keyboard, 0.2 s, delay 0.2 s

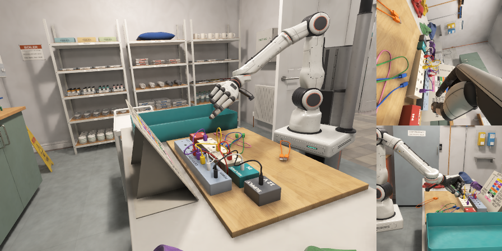R 100 233 919, -71 69 -14, -6 -26 -96, 6, tips 21 47 177, 22 86 178, 9 62 105, -14 57 93, -30 55 84. Base. Camera 388, -2 29 96, 100 6 0

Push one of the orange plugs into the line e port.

> d14 r1 s20 k3 e9 l6 x1
